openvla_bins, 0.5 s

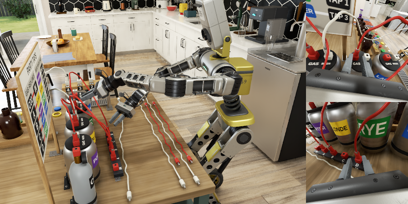R -213 110 1330, -61 69 -38, -73 -31 61, 30. L -334 -22 1194, -89 44 13, -9 -43 90, 25. Base. Camera 1535, -2 -89 -45

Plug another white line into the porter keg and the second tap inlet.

161 90 153 173 107 109 70 210 94 134 99 177 107 59 128 128 128
